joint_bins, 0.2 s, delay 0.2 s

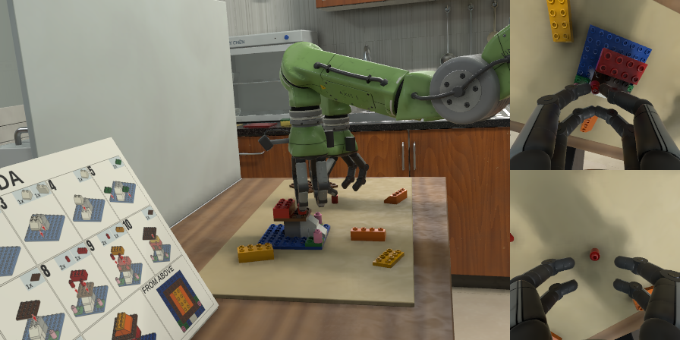R joints 4 2 23 79 133 131 -106, 494 -228 38, 0 0 -100, -59 -81 0, 51, tips 18 -34 133, 18 34 133, -18 34 133, -18 -33 133. L joints -22 -2 46 60 131 132 -94, 495 34 87, 0 0 -100, 38 -92 0, 9, tips 19 12 145, 18 -13 145, -18 -4 142, -18 5 142. Torso joints 772. Base. Camera 234 1015 366, 35 -92 -20, -94 -34 -8

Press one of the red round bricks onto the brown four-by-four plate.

128 128 128 128 128 128 128 104 128 128 128 128 128 128 128 128 128 128 128 128 128 128 128 128 128 128 129 0 128 128 128 128 128 128 128 128 128 128 128 128 128 128 128 128
